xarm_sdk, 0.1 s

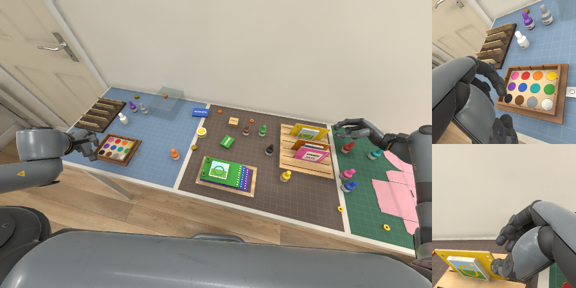R 581 -477 109, 20 82 -54, 98 -18 9, 21, tips 17 28 124, 25 66 125, 6 66 124, -13 40 67. L 403 465 132, -1 -1 -100, -85 -53 1, 15, tips 18 -24 107, 26 -68 109, 6 -44 75, -13 -40 66. Base. Head 4 56. Camera 121 5 641, 56 4 -83, 7 -100 0
right.set_servo_cartesian([580.7, -477.4, 108.6, 170.6, -56.9, 87.4])
right.set_gripper_position(184)
right.move_thumb(16.6, 28.4, 123.9)
right.move_index(25.2, 65.6, 124.5)
right.move_middle(5.6, 65.8, 124.4)
right.move_ring(-13.1, 39.9, 66.6)
left.set_servo_cartesian([402.6, 465.1, 132.1, 179.5, 0.0, -58.1])
left.set_gripper_position(136)
left.move_thumb(17.6, -24.1, 107.4)
left.move_index(25.9, -68.2, 108.9)
left.move_middle(5.6, -43.7, 74.7)
left.move_ring(-13.1, -40.3, 66.4)
base.move(0.0, 0.0, 0.0)
head.move(3.9, 56.0)

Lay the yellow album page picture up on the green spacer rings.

right.set_servo_cartesian([583.9, -463.0, 98.2, 171.7, -56.9, 87.0])
right.set_gripper_position(181)
right.move_thumb(16.7, 28.5, 123.9)
right.move_index(25.3, 65.5, 124.5)
right.move_middle(5.6, 65.2, 124.4)
right.move_ring(-13.3, 39.9, 66.7)
left.set_servo_cartesian([402.8, 465.2, 132.1, 179.5, 0.0, -58.1])
left.set_gripper_position(138)
left.move_thumb(17.7, -24.2, 107.4)
left.move_index(26.2, -67.6, 108.9)
left.move_middle(5.6, -43.7, 74.8)
left.move_ring(-13.2, -40.3, 66.5)
